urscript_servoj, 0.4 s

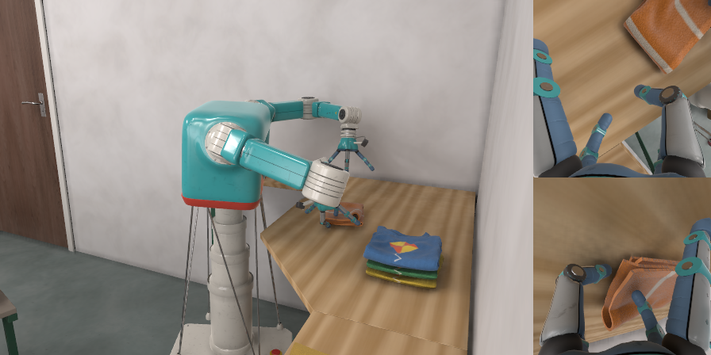R joints 70 51 -81 132 52 -62 44, 359 -80 23, 25 39 -89, 47 75 46, 41, tips 0 -27 123, 94 0 111, 0 27 123, -95 0 110. L joints 75 64 -64 111 -81 79 -35, 431 192 119, -3 -25 -97, -13 -96 26, 44, tips 0 29 123, 96 0 109, 0 -28 123, -92 0 112. Torso joints 367. Base. Camera 240 -1456 564, -7 96 -28, 100 7 0
servoj([1.2170, 0.8913, -1.4081, 2.3069, 0.9026, -1.0822, 0.7680]) # right
rq_move(173) # right
set_thumb([0.000, -0.027, 0.123]) # right
set_index([0.094, 0.000, 0.111]) # right
set_middle([0.000, 0.027, 0.123]) # right
set_ring([-0.095, 0.000, 0.110]) # right
servoj([1.3109, 1.1086, -1.1166, 1.9434, -1.4096, 1.3739, -0.6107]) # left
rq_move(166) # left
set_thumb([0.000, 0.029, 0.123]) # left
set_index([0.096, 0.000, 0.109]) # left
set_middle([0.000, -0.028, 0.123]) # left
set_ring([-0.092, 0.000, 0.112]) # left
set_torso([0.367])
set_base([0.000, 0.000, 0.0000])

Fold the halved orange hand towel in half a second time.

servoj([1.2197, 0.8767, -1.4072, 2.2928, 0.9024, -1.0836, 0.7677]) # right
rq_move(255) # right
set_thumb([0.000, -0.005, 0.113]) # right
set_index([0.089, 0.000, 0.114]) # right
set_middle([0.000, -0.003, 0.108]) # right
set_ring([-0.089, 0.000, 0.115]) # right
rq_move(165) # left
set_index([0.096, 0.000, 0.108]) # left
set_ring([-0.096, 0.000, 0.109]) # left
set_base([0.000, 0.000, 0.0005])
